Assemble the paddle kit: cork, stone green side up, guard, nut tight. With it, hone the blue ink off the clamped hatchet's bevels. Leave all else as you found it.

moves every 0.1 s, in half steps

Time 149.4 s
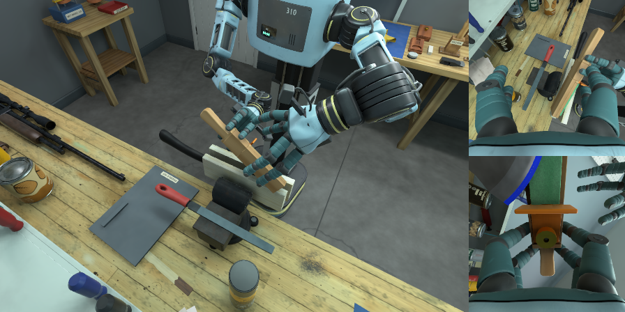C550 R498612360459474412556417499036t518473631i519525631m481518630r481482631e482633475 L513592331427567511515499599112t519566631i519434631m481434631r481566631e596592377

R425444563
R442458552
R494492515e488496504
R546530476e531490471
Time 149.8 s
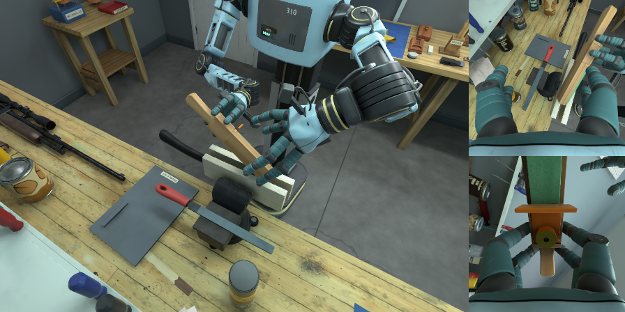C550 R489606366459474412555417499036t518473631i519525631m481518630r481482631e475635480 L512591332427567511515499599112t519566631i519434631m481434631r481566631e596592377

R582552451
R564538465
R511502504
R455466542
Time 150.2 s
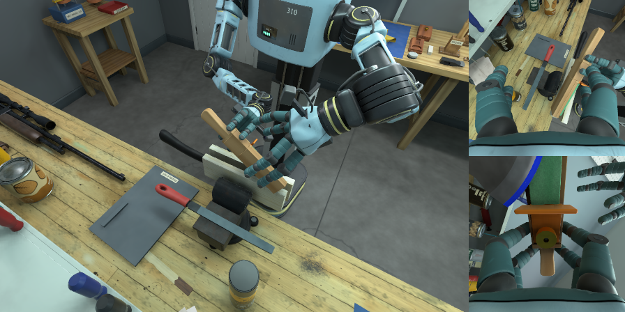C550 R498612359459474412556417498036t518473631i519525631m481518630r481482631e482633475 L513592331426567512515499599112t519566631i519434631m481434631r481566631e596592377

R423444564
hold
R495494513
R549530474
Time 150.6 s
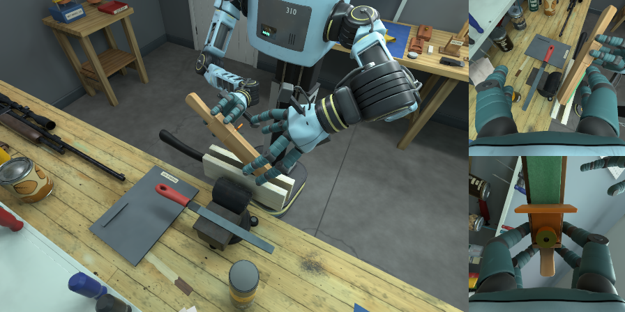C550 R489606366459474412555417499036t518473631i519525631m481518630r481482631e475635480 L512591332427567511515500599112t519566631i519434631m481434631r481566631e596592377

R582552451e557488454
R564538465
R509502504
R455466542503494497500
